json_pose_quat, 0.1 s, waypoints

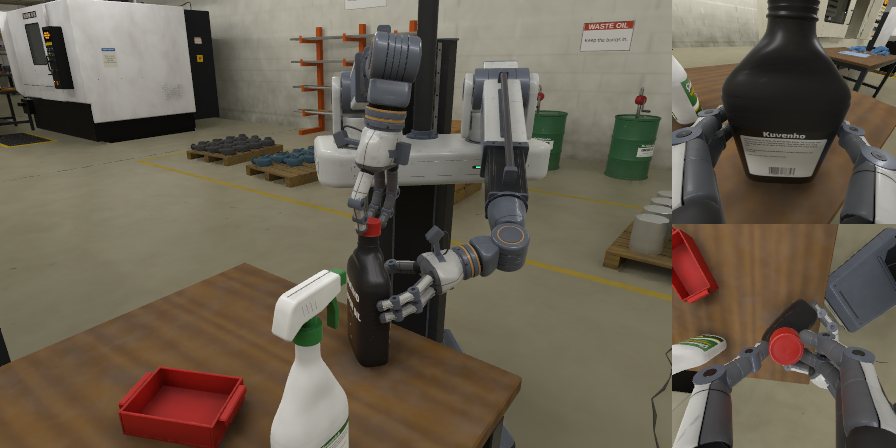R 539 -238 243, -3 -13 -99, -80 60 -6, 30, tips 0 -23 145, 12 24 146, -12 24 146. L 535 -223 114, 11 -97 -23, -99 -11 1, 109, tips 0 64 146, 12 -63 147, -12 -62 147. Camera 1208 -343 489, -93 7 -35, 8 100 -2
{"right": {"position": [0.539, -0.238, 0.243], "rotation": [0.042, 0.444, -0.893, 0.053], "gripper": 0.030, "thumb": [0.000, -0.023, 0.145], "index": [0.012, 0.024, 0.146], "middle": [-0.012, 0.024, 0.146]}, "left": {"position": [0.535, -0.223, 0.114], "rotation": [0.417, 0.589, -0.519, 0.459], "gripper": 0.109, "thumb": [0.000, 0.064, 0.146], "index": [0.012, -0.063, 0.147], "middle": [-0.012, -0.062, 0.147]}}

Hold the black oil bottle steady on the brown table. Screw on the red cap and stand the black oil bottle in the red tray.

{"right": {"position": [0.539, -0.237, 0.234], "rotation": [0.085, 0.447, -0.890, 0.020], "gripper": 0.016, "thumb": [0.000, 0.000, 0.136], "index": [0.012, 0.005, 0.140], "middle": [-0.012, 0.005, 0.140]}, "left": {"position": [0.534, -0.223, 0.114], "rotation": [0.414, 0.590, -0.518, 0.461], "gripper": 0.094, "thumb": [0.000, 0.037, 0.148], "index": [0.012, -0.041, 0.149], "middle": [-0.012, -0.040, 0.149]}}
